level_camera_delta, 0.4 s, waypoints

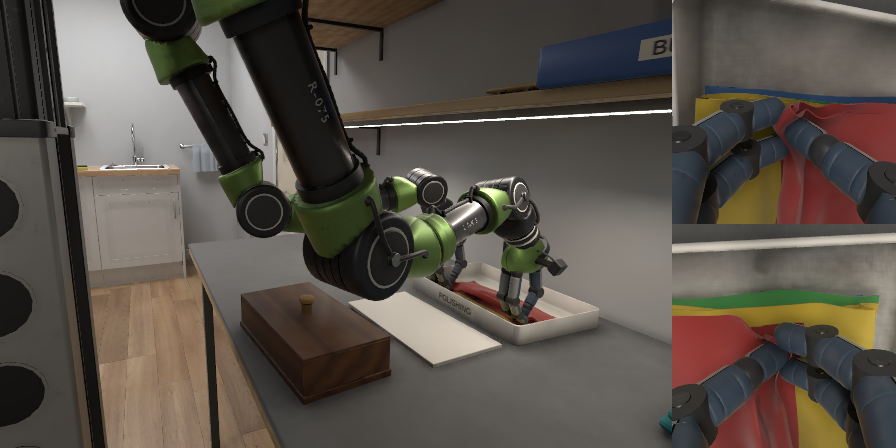R 351 320 737, 2 100 1, -91 2 -42, 0, tips 0 -7 146, 12 3 146, -12 4 148. L 259 320 916, 3 100 1, 89 -3 45, 0, tips 0 9 145, 12 -8 147, -12 -3 146. Base. Camera 1147, 0 20 98, 100 -1 0

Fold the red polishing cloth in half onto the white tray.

R500492500500500499501t500526485i500482490m500478488 L500492500501500500500t500476487i500522489m500516491 B500500500
